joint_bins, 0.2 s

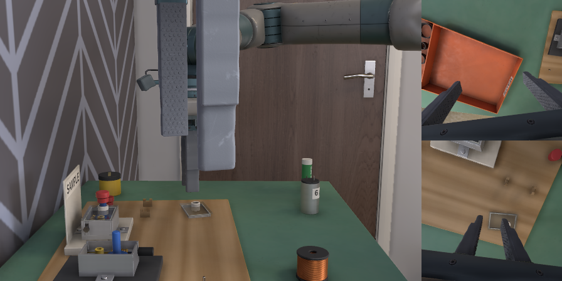R joints 92 58 -100 107 -92 81 52, 573 -359 80, 1 1 -100, -7 -100 -1, 38. L joints 103 28 -90 77 100 -98 50, 696 175 269, 0 0 -100, 0 -100 0, 128. Torso joints 673. Base. Camera 790 563 338, -27 -95 -18, -96 27 0

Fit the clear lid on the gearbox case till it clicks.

122 138 127 131 123 122 119 76 128 128 128 128 128 128 128 255 128 128 128 128
